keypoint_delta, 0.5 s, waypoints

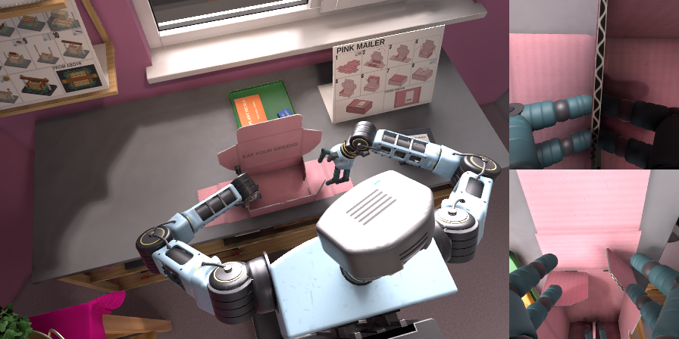R 248 1095 500, -28 96 -7, 24 0 -97, 70, tips 19 -43 129, 19 43 129, -19 43 130, -19 -43 129. L -51 1177 437, -6 97 23, 97 0 26, 0, tips 19 6 106, 19 -7 105, -19 -6 107, -19 6 107. Base. Camera 1956, -1 91 42, 100 1 0

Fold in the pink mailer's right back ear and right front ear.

R503509505500500498504499499t500501500i500500500m500500500r500500500 L499506499501501500500501500t500492496i500512493m500512491r500488491
